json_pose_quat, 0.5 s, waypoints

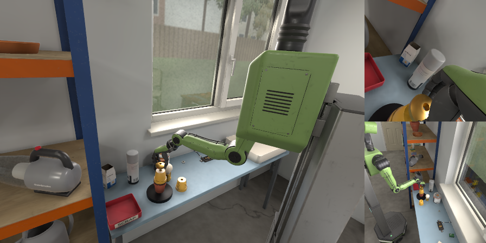R 532 -166 208, 1 0 -100, 100 -3 1, 49, tips 15 15 125, 21 79 125, 4 79 125, -13 73 122. Base. Camera 55 555 812, 42 -83 -36, -88 -47 7
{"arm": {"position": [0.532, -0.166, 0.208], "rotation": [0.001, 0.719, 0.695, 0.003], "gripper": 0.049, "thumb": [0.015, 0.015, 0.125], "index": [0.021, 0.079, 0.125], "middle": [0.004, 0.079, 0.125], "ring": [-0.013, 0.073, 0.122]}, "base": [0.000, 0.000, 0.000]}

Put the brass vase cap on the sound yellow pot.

{"arm": {"position": [0.532, -0.166, 0.196], "rotation": [0.002, 0.720, 0.694, 0.004], "gripper": 0.034, "thumb": [0.015, 0.026, 0.123], "index": [0.021, 0.072, 0.125], "middle": [0.005, 0.073, 0.124], "ring": [-0.013, 0.074, 0.122]}, "base": [0.000, 0.000, -0.001]}
